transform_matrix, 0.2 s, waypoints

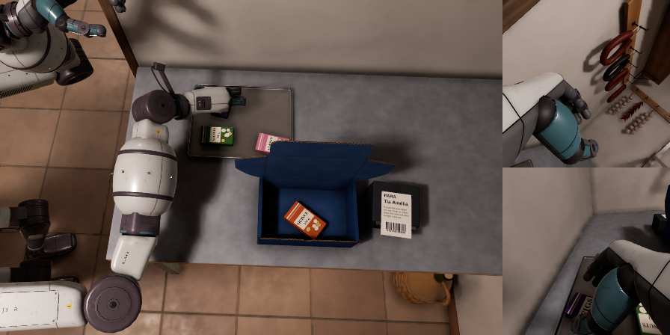R 883 218 64, 28 56 -78, 94 -33 10, 68, tips 21 13 153, 30 102 155, 6 102 155. L 682 181 464, 78 -63 -3, -62 -76 -21, 40, tips 21 -28 153, 30 -88 154, 6 -88 154. Base. Camera 833 -385 1044, 8 34 -94, 98 -21 1
right matrix: 0.200 0.939 0.280 0.883 0.761 -0.329 0.559 0.218 0.617 0.101 -0.780 0.064; gripper: 0.068; thumb: 0.021 0.013 0.153; index: 0.030 0.102 0.155; middle: 0.006 0.102 0.155
left matrix: -0.109 -0.619 0.777 0.682 -0.186 -0.756 -0.628 0.181 0.976 -0.214 -0.033 0.464; gripper: 0.040; thumb: 0.021 -0.028 0.153; index: 0.030 -0.088 0.154; middle: 0.006 -0.088 0.154
base: 0.000 0.000 0.000

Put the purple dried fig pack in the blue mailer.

right matrix: 0.198 0.939 0.282 0.884 0.761 -0.329 0.559 0.218 0.617 0.104 -0.780 0.054; thumb: 0.021 0.014 0.153
left matrix: -0.110 -0.619 0.777 0.682 -0.186 -0.755 -0.628 0.181 0.976 -0.214 -0.032 0.464; index: 0.030 -0.089 0.155; middle: 0.006 -0.089 0.154
